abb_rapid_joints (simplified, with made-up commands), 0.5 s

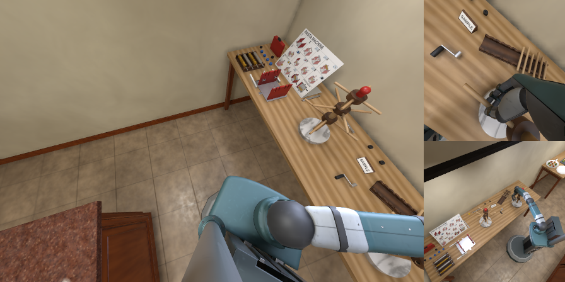R joints 68 74 38 71 -18, 296 -579 1012, -41 51 -76, 50 -57 -65, 6, tips 16 36 124, 25 57 125, 6 57 125. Torso joints 807. Base. Camera -4 201 1736, 38 19 -90, 45 -89 0
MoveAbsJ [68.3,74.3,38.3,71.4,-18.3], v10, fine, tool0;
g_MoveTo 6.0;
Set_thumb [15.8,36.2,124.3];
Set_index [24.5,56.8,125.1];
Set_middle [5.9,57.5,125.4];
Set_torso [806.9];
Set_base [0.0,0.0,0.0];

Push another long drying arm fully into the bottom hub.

MoveAbsJ [68.2,73.2,40.4,70.4,-20.2], v20, fine, tool0;
g_MoveTo 0.0;
Set_thumb [15.7,35.1,124.3];
Set_index [24.4,57.9,125.1];
Set_middle [6.0,58.5,125.4];
